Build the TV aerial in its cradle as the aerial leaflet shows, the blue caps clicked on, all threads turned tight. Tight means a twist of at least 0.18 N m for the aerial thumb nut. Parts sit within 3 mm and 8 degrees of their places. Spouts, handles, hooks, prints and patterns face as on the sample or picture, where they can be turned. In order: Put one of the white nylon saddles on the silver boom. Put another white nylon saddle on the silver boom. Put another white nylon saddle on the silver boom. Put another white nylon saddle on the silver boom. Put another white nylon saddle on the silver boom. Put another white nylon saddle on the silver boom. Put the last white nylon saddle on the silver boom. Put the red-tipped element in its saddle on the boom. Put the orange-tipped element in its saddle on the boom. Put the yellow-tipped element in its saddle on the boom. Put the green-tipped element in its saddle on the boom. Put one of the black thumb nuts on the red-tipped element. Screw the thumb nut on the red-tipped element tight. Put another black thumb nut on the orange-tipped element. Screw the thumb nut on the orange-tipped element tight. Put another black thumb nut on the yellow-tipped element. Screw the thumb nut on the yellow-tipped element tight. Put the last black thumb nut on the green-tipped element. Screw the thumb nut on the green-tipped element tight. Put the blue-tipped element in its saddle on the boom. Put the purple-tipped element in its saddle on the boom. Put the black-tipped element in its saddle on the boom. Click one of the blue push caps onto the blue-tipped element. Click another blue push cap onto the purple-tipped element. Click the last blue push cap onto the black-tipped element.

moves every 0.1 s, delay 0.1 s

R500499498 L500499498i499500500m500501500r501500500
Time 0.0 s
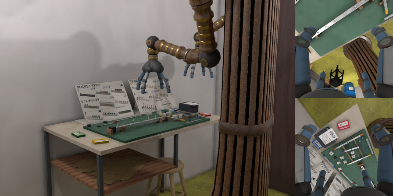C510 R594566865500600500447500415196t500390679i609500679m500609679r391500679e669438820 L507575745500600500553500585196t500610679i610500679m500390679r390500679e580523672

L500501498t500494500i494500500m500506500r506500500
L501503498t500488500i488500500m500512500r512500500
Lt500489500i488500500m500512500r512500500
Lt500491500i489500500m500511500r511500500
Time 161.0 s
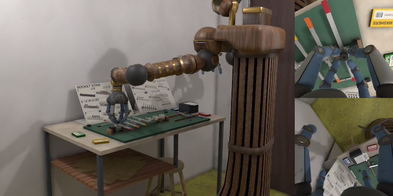C510 R626566939500600500446500416196t500390679i609500679m500609679r391500679e709480877 L453622735500600500471500404038t500529679i529500678m500471678r471500679e487542636

L500500499500453500500
L500499499500453500500e501510501
L501500499500453500500
L501500499500453500500e501511502
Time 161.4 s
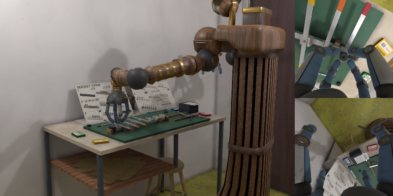C510 R626566939500600500446500416196t500390679i609500679m500609679r391500679e709480877 L453622735500600500542500409038t500529679i529500678m500471678r471500679e488547636

L501500499500453500500
L500499499500453500500e501510502
L500500499500454500500
L501500499500454500500
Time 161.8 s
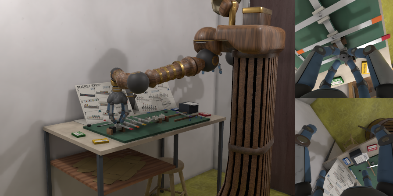C510 R626566939500600500446500416196t500390679i609500679m500609679r391500679e709480877 L453622735500600500591500459038t500529679i529500678m500471678r471500679e489552637

L501500500500453500500e502514503
L500499499500453501500
L501500499500453500500e502513503
L501500499500453500500
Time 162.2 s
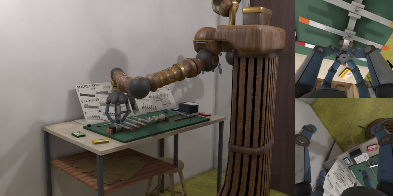C510 R626566939500600500446500416196t500390679i609500679m500609679r391500679e709480877 L453622735500600500598500521038t500529679i529500678m500471678r471500679e490558637

L500500499500453500500e503515504
L500500499500452500500
L501500499500451500500t500498500i498500500m500502500r503500499e504516504
L501501499500451501500t500492500i493500500m500508500r509500499
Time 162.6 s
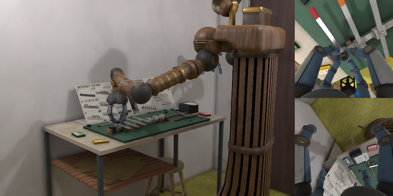C510 R626566939500600500446500416196t500390679i609500679m500609679r391500679e709480877 L453622735501600500559500581038t500529679i529500678m500471678r471500679e492565639

L500501499500454501500t500488500i489500500m500511500r512500500e504516506
L501501499500485500500t500489500i489500500m500512500r511500500
L501500499500525500500t500498499i496500498m500504498r504500498
L500501499500545500500t500494494i490500493m500511492r511500492e493481497
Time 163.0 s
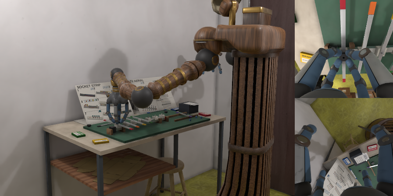C510 R626566939500600500446500416196t500390679i609500679m500609679r391500679e709480877 L453622735500600500514500599022t500520680i521500680m500479680r480500680e494570640

L500501499500550500500t500488491i483501488m500518487r518500487
L501499499500550500500i482501489m501519488r519499488
L501499499500548500500i483501490m501517490e495483498
L501498499500547500500r518499490
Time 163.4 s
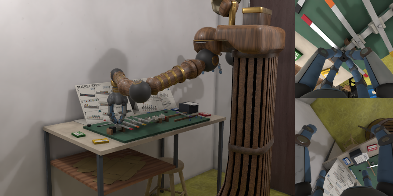C510 R626566939500600500446500416196t500390679i609500679m500609679r391500679e709480877 L453623735500600500578500563020t500520678i520500677m499480677r480501678e492563638

L501498499500547500500i484501491
L500498499501547500500e496485499
L500499499501547500500
L501499498500547500500
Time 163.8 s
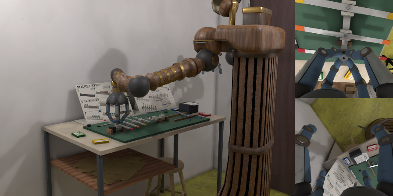C510 R626566939500600500446500416196t500390679i609500679m500609679r391500679e709480877 L453623735500600500600500496020t500520678i520500677m500480677r480501678e490556637

L501498499500547500500e495485502
L500498499500547500500
L501499499500547500500
L501498499500547500500e497488500
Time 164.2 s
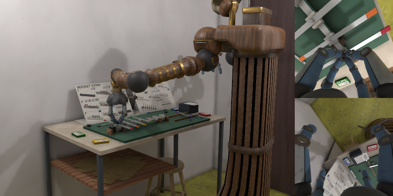C510 R626566939500600500446500416196t500390679i609500679m500609679r391500679e709480877 L453623735500600500578500437020t500520678i520500677m500480677r480501678e489550636

L501498499500547500500
L500499499500547500500e496488503
L500499499500547500500
L501498499500547500500
